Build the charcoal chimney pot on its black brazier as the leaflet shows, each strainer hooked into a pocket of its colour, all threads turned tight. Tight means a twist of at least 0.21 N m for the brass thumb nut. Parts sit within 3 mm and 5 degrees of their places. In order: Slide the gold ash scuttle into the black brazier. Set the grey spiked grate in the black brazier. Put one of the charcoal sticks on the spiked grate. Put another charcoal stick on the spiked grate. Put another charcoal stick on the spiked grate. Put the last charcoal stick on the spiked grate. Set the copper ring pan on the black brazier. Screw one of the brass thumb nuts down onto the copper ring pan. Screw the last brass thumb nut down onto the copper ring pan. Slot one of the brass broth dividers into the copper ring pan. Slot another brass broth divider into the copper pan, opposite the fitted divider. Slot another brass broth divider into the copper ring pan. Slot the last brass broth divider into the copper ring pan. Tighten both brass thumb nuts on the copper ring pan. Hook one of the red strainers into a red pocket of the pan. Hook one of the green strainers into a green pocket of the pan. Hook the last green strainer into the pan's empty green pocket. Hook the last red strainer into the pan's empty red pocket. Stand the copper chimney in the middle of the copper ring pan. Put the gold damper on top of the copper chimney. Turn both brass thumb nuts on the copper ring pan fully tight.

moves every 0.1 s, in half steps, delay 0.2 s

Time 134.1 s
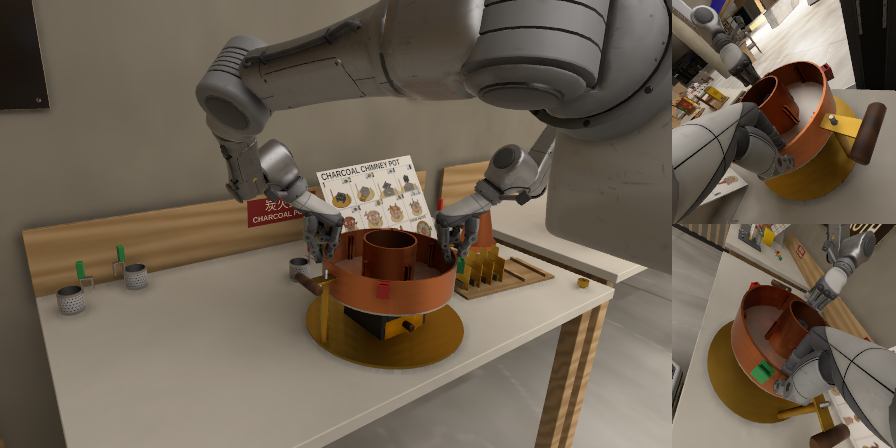C521 R564608489500600500400500496000t517542633i518559636m507549568r489547560e646496512 L492609486500600500400500495000t517457633i517440636m507451568r489454560e466516415

Rt498489500i499512500m500500505r500499506 Li499495500m500501504r500501506
Rt498489501i499510501m500501505r500499506 Lm500502505r500501505
Rt498490500i500508500m500501504 Li500502501m500501504r500502505
Rt499494500r500499503 Lm500501504r500501503
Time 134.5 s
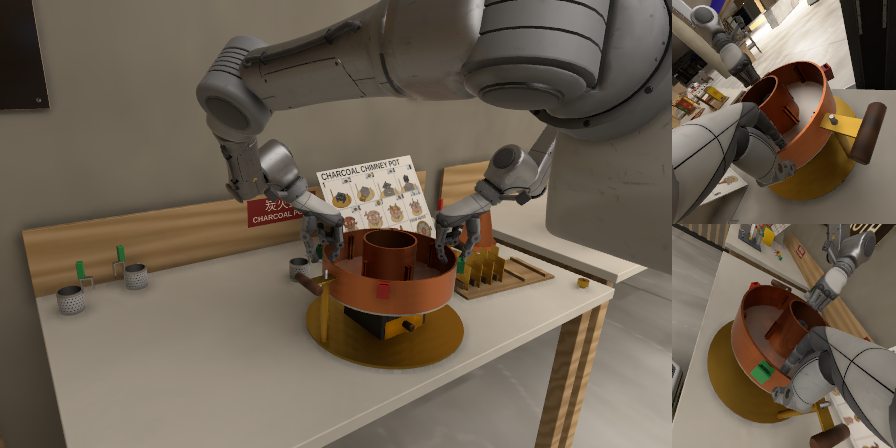C521 R564608489500600500400500496011t515532634i516570635m507547573r489545566e646496512 L492609486500600500400500495007t516466634i517431635m507453574r489455566e466516415

Rm500500502
Rm500499503 Lt500501500m500499502
hold
hold
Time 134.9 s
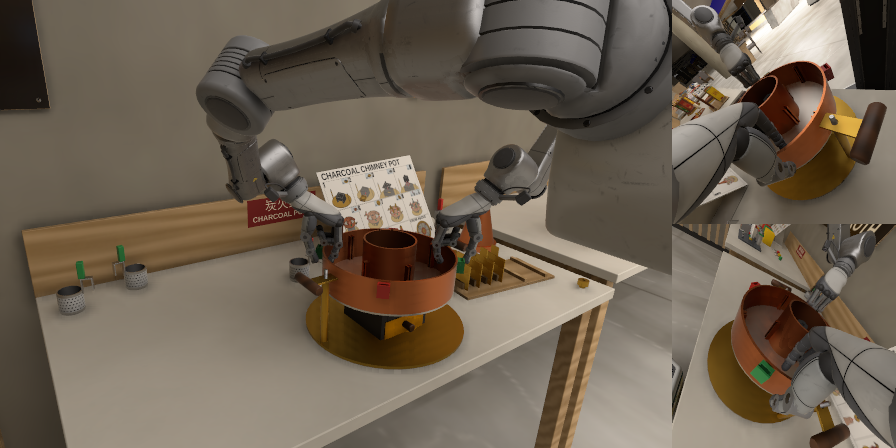C521 R564608489500600500400500496026t514521634i516580635m507548578r489544571e646496513 L492609486500600500400500495007t516466634i517432636m507454578r489457571e466516415

R500496497 L501496496
R500478497 L501478496
R501454498 L500454497500498500500
R505436514502510501500 L496426492501490496500
R510430536500522500500 L491410485502482491500
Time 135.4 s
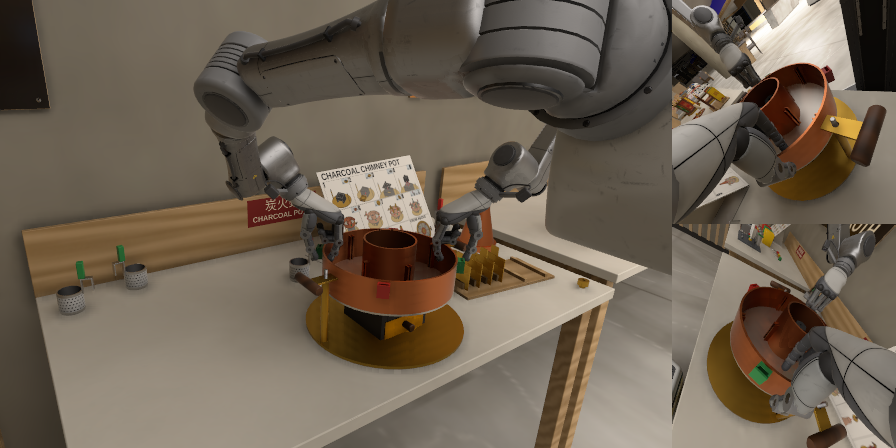C521 R564606490500600500400500496026t514521634i516580635m507547580r489543571e646494512 L492606486500600500400500495008t516467634i517433636m507453580r489457571e466514414

R518440562500532500500 L480400474501474488500
R524462582501536498500 L468402460501470486500
R528482598501538498500 L457412444502468484500
R527492602500538500500e521490493 L449422435505466484500
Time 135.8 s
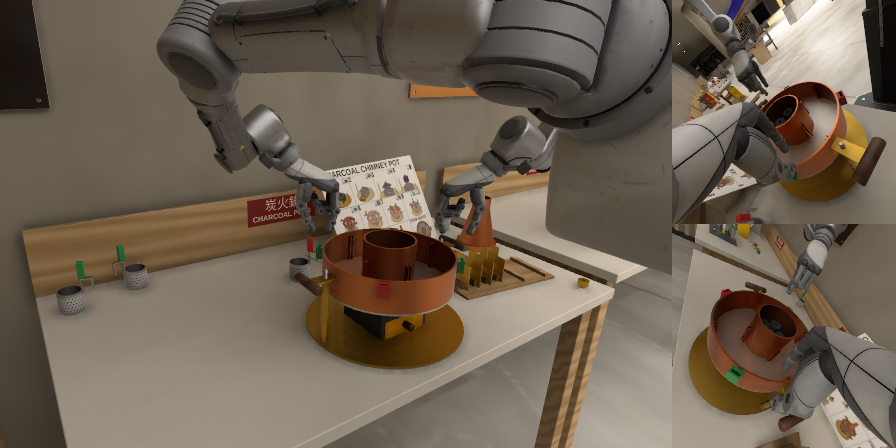C521 R567593500500600500401500514026t514521634i516580635m507547580r489543571e651482510 L490587483506600502402506481008t516467634i517433636m507453580r489457571e458502406

R529496603502538501500 L441436426505466484500
R530496602503540500500 L439446419507466485500
R530498602501540498500 L435460414505466486500e467484376
R530498602503538500500 L434470413505466486500e478488379
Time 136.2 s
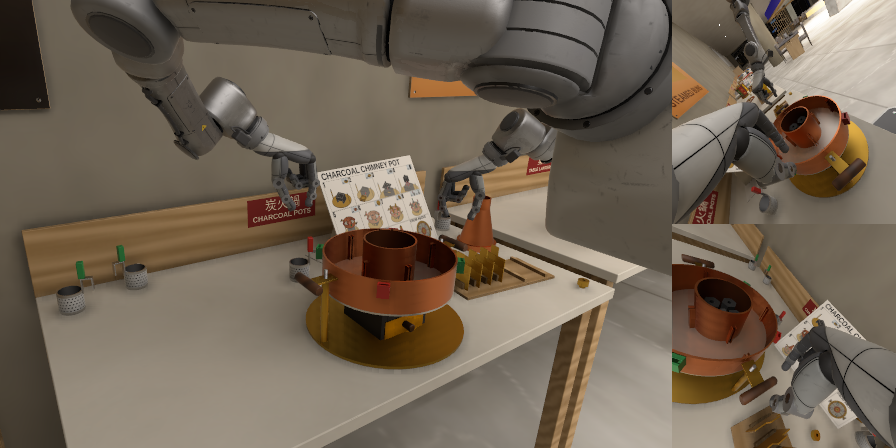C521 R572592519500600500407500537026t514521634i516580635m507547580r489543571e657479508 L481573472514599507409516461008t516467634i517433636m507453580r489457571e446492383

R530502602503538500500 L430480410508468486500e486498378
R530508602503538500500 L432490409510468487500
R528516601503538500500 L432496409509468489500
R528526598503538500500e477536513 L432500409509466489500
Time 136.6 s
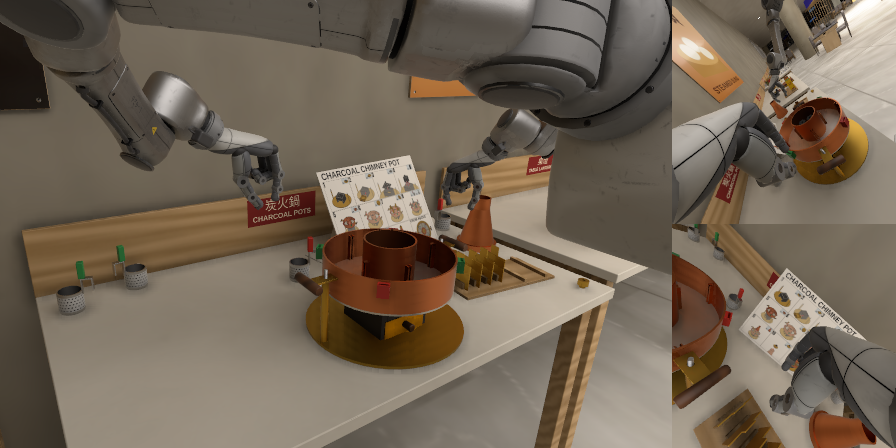C521 R579592544500600500424500564026t514521634i516580635m507547580r489543571e658479508 L465566451521596518426528439008t516467634i517433636m507453580r489457571e440489355

R527536595503540500500e479552514 L435502411510468490500
R527548589501540498500e479568514 L440506415512470491500
R524560582501538498500e475580513 L455512434509476495500
R523572574503538500500 L470518457505482496500
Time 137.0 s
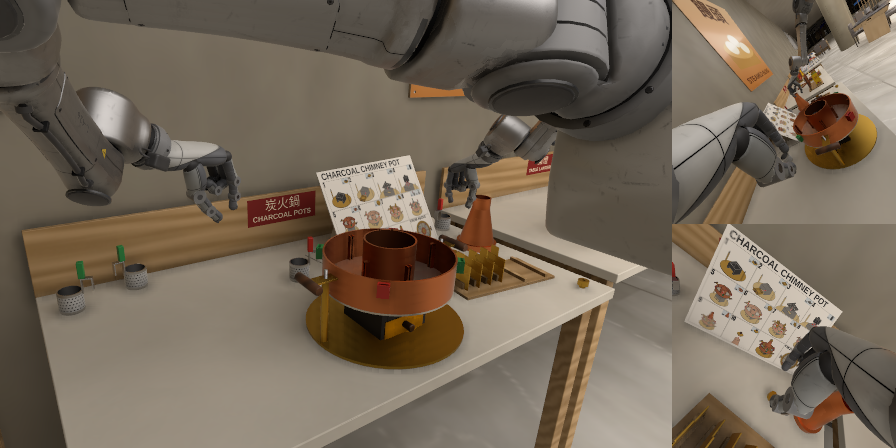C521 R584597562499600500442500581026t514521634i516580635m507547580r489543571e654485510 L452566435523593529443537427008t516467634i517433636m507453580r489457571e442490329

R520584562503538500500 L485514481502490497500
R513594548503538500500 L496506492
R508590529503532500500 L501500498
R504576511504524498500
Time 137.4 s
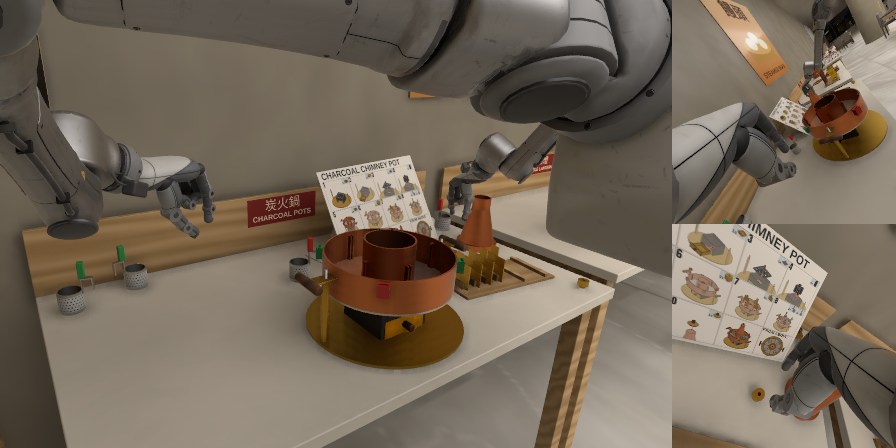C521 R589614580499600499470501595026t514521634i516580635m507547580r489543571e648501512 L445569425522590537455543421008t516467634i517433636m507453580r489457571e445491319

R504552501504514498500
R501532498e475536496
R500518497
hold
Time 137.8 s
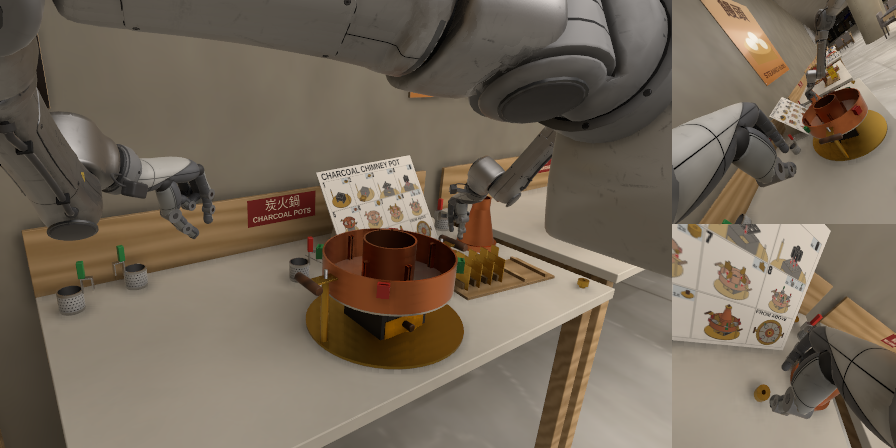C521 R590628584500600500485500599026t514521634i516580635m507547580r489543571e641516512 L445569425522591537455542421008t516467634i517433636m507453580r489457571e445490319

R500504497
hold
hold
hold
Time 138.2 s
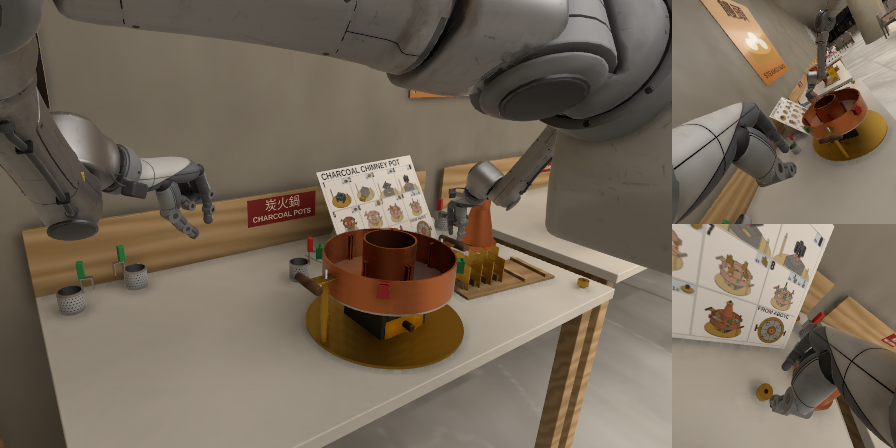C521 R590630583500600501485499599026t514521634i516580635m507547580r489543571e639518511 L445569425522591537455542422008t516467634i517433636m507453580r489457571e445490319

hold
hold
L503498500
R503498500 L503500502
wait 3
R502518497
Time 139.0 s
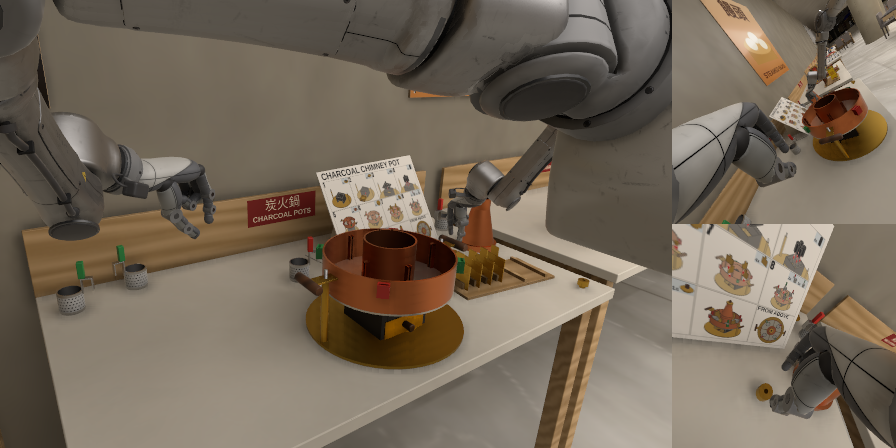C521 R590630584500600501485499599026t514521634i516580635m507547580r489543571e639518511 L445569426522591537455542422008t516467634i517433636m507453580r489457571e445491319

R504538495499498502500
R505548494 L503498500
R504546495
R502540497500500500500
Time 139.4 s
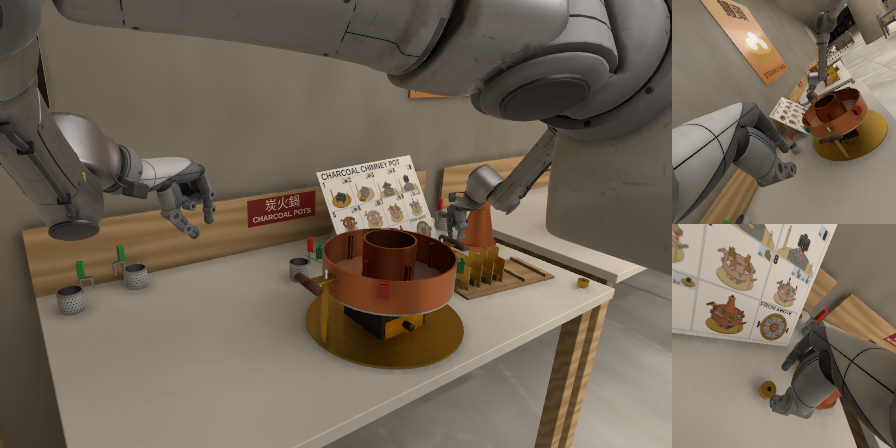C521 R590633583500600500484500599026t514521634i516580635m507547580r489543571e639522511 L445569426522591537455542422008t516467634i517433636m507453580r489457571e445491319

R501532496
R501516498
R501504498
hold
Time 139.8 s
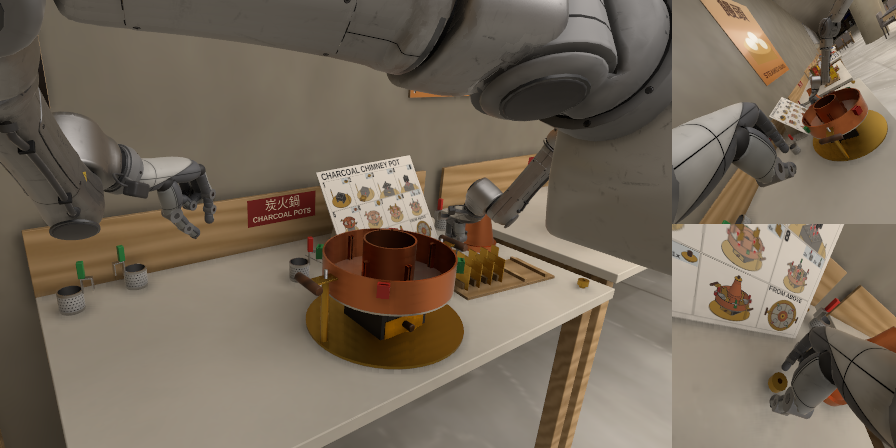C521 R590643583500600499484501599026t514521634i516580635m507547580r489543571e636531508 L445569426522591537455542422008t516467634i517433636m507453580r489457571e445491319

hold
Rt500501500i500499500
Rt501505500i500496500
hold
Ri500496500
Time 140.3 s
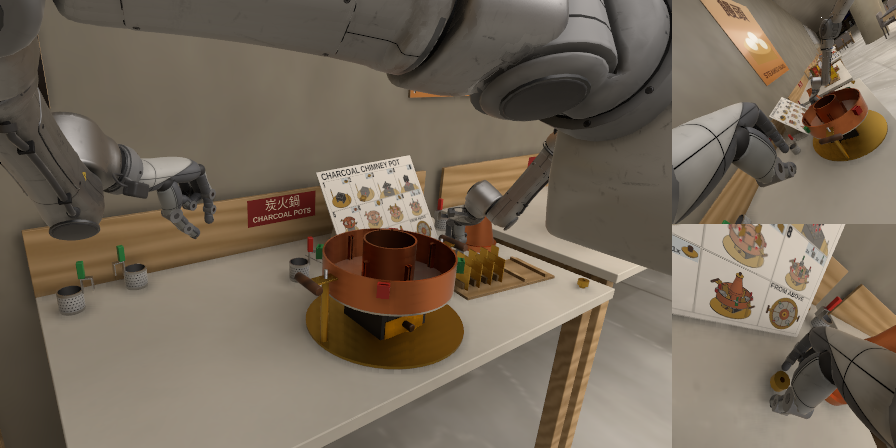C521 R590644583500600500484500599026t514521634i516580635m507547580r489543571e636532508 L445569426522591537455542422008t516467634i517433636m507453580r489457571e445491319

Rt501503500i500496500
Rt501503500i500496500
Ri500496500
Rt501503500i500496500
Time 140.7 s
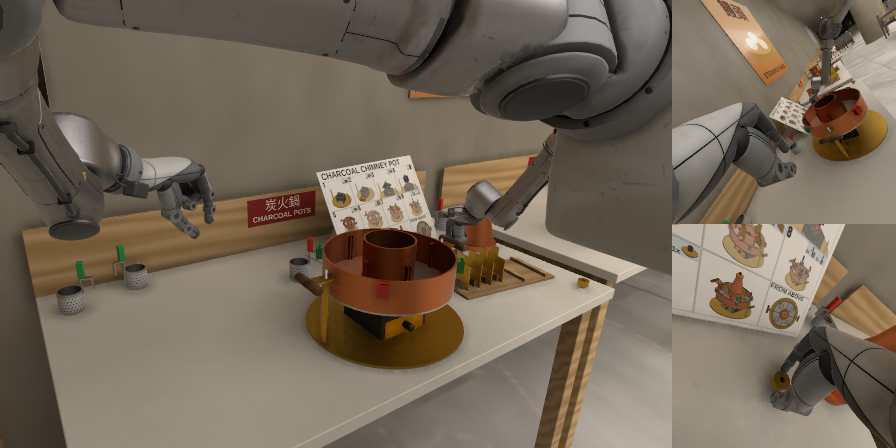C521 R590644583500600500484500599019t515526634i516575635m507547580r489543571e636532508 L445569426522591537455542422008t516467634i517433636m507453580r489457571e445491319

Rt501503500i500496500
Ri500496500
Rt500499500i500496500
Rt500503499i500497499
Rt501509498i501492498m500500497r500500498
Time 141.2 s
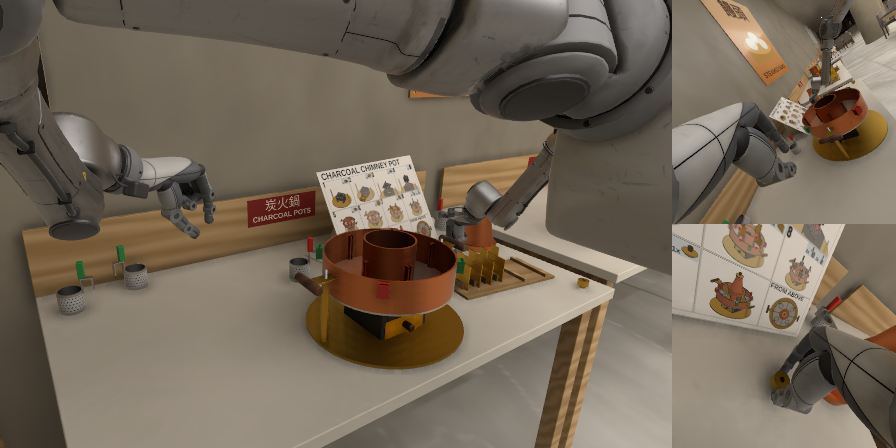C521 R590644583500600500484500599013t515529634i516570636m507547580r489543571e636532508 L445569426522591537455542422008t516467634i517433636m507453580r489457571e445491319

Rt501515496i502489496r500500497
R502494497t501514496i502488496m500500496r500500497
R501474496500498500500t501514497i502487496m500500497r500500497
R499450494500496500500t501513497m500500497r500500497e510450513
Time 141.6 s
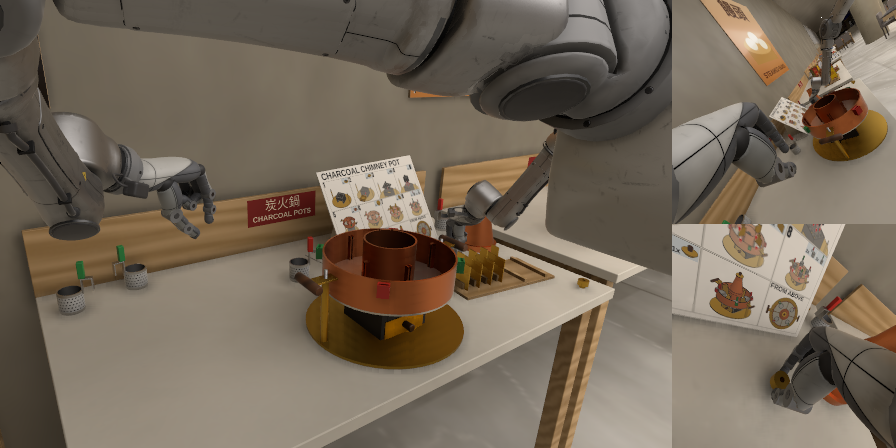C521 R590644583500600500484500599011t515531634i517569635m507547578r489544569e636532508 L445569426522591537455542422008t516467634i517433636m507453580r489457571e445491319

R497424488500492500500t501513497m500500497r500500497e518424519
R494404478500488500500t501513497m500500497r500500497e528410519
R490398464499486502500t501513497m500500497r500501497e529402515
R484398452497486500500t501513497m500500497r500501497e528406509
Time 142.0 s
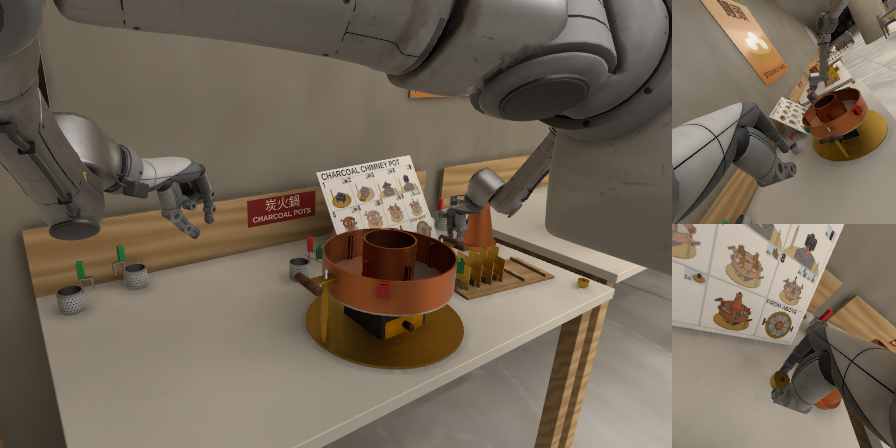C521 R589632581500600501480500598011t515531634i517569635m507547574r489544565e640522510 L445569426522591537455542422008t516467634i517433636m507453580r489457571e445491319

R478408440497486500500t501513496m500500497r500501497e534424501
R474414429498486499500t501513496m500500497e538434497
R470424421498484499500t501513496m500501498r500501498e529440495
R468434414497484500500t501513497m500501498r499502499e514448495
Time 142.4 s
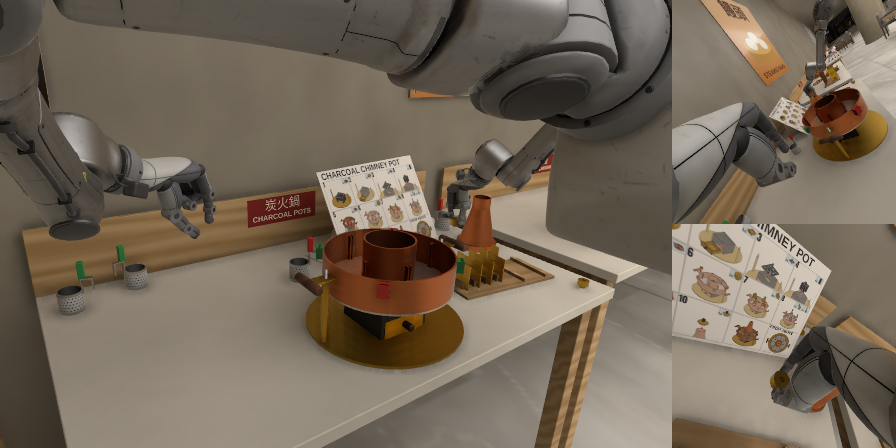C521 R585612571500600501470499595011t515531634i517569635m507547570r489545562e649503512 L445569426522591537455543422008t516467634i517433636m507453580r489457571e445491319

R464442409497486500500t501513497m500502499e508454496
R465454405497486500500t501513497e504464495
R462458402499484502500t501513496
R463468398498486499500t501513496
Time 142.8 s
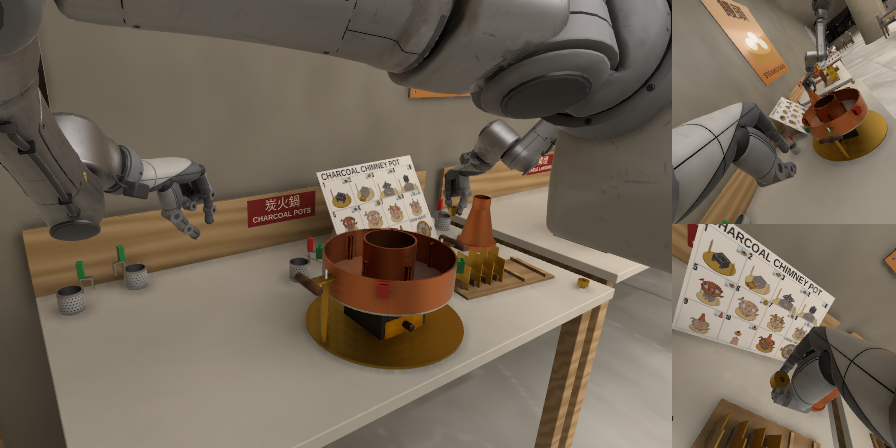C521 R578598553500600500460500592012t515531634i517569635m507549568r489547560e655492511 L445569426522591537455543422008t516467634i517433636m507453580r489457571e445490319

R461474396498486499500t501513496
R460486395497484500500t501513497e472496506
R460494395497484500500t501513497e465504509
R462500402498486499500t501513497e457512510
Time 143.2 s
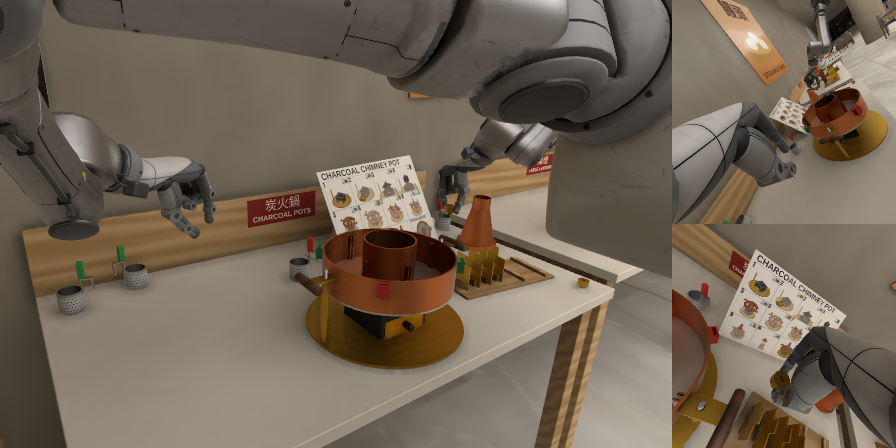C521 R570592532500600500451500587012t515531634i517569635m507549568r488547560e655488510 L445569426522591537455543422008t516467634i517433636m507453580r489457571e445491319

R472518425500490500500t501513496e464526510
R483532454499494502500t501513496e471534508
R496532479499496502500t501513496e484528505
R502522494t501513497
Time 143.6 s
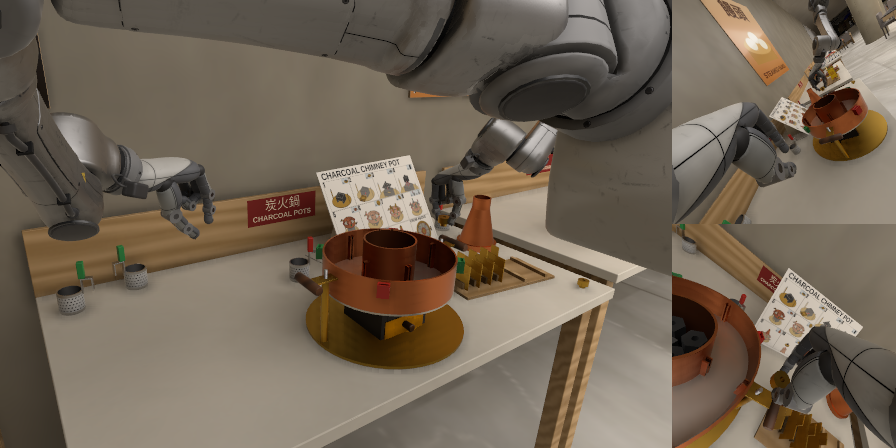C521 R563594514500600500443500582012t515531634i517569635m507549568r488547560e648490512 L445569426522590537455543422008t516467634i517433636m507453580r489457571e445491319

R503512500t501513497
R503506500t501513497
Rt501513496
Rt501513496
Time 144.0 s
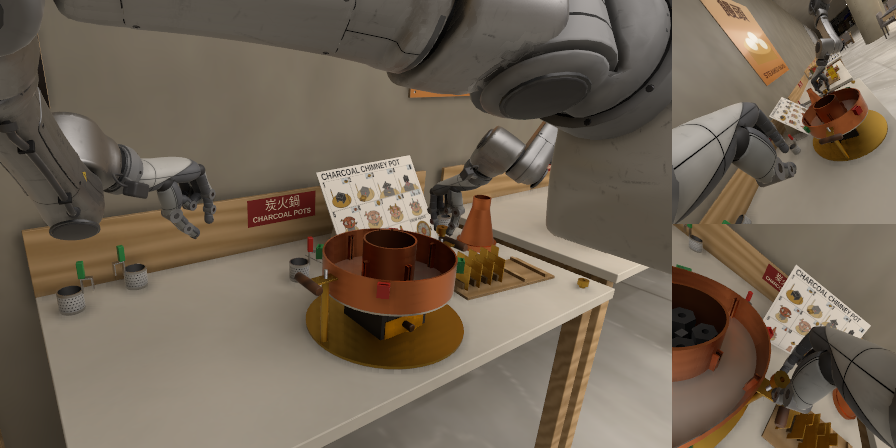C521 R562599512500600500442500581012t515531634i517569635m507549568r488547560e645495513 L445569426522591537455542422008t516467634i517433636m507453580r489457571e445490319

Rt501513496
Rt501513497
Rt501513497
Rt501513497
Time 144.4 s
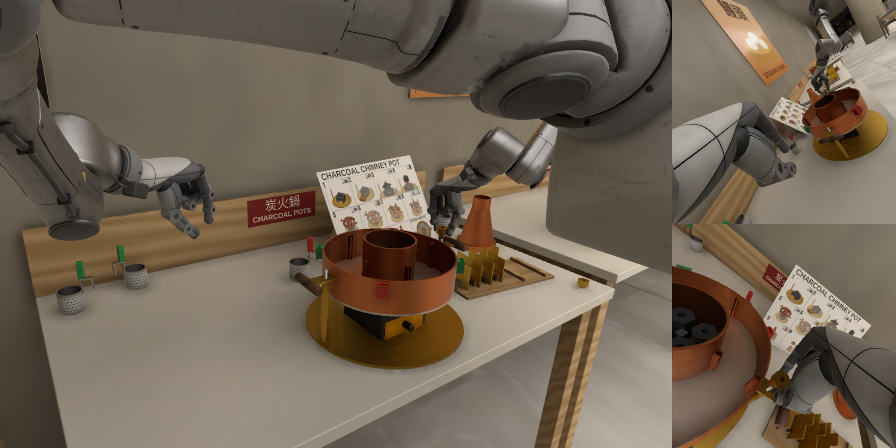C521 R562599512500600500442500581012t515531634i517569635m507549568r488547560e646495512 L445569426522591537455543422008t516467634i517433636m507453580r489457571e445490319

R502500497t501513497
R502504497t501513496
R502508497499500502500t501513496
R504508498t501513496
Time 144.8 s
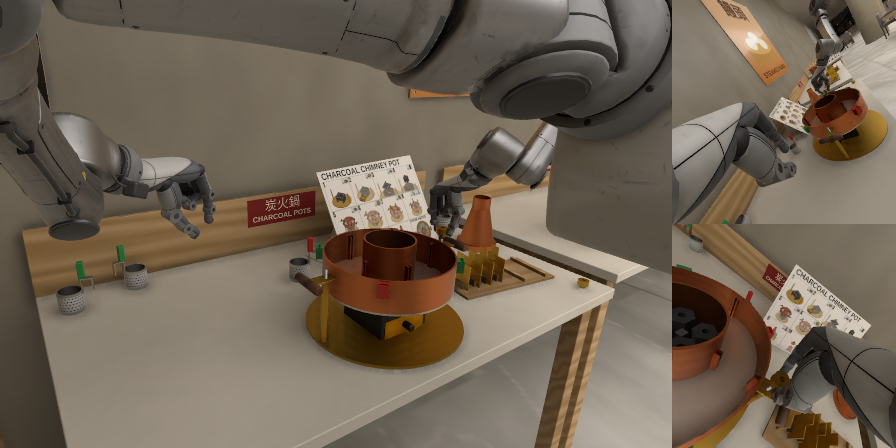C521 R562599512500600500442500581012t515531634i517569635m507549568r488547560e646495512 L445569426522591537455542422008t516467634i517433636m507453580r489457571e445490319

R504508498t501513497
R503508500t501513497
R503508500t501513497
R503508500t501513496
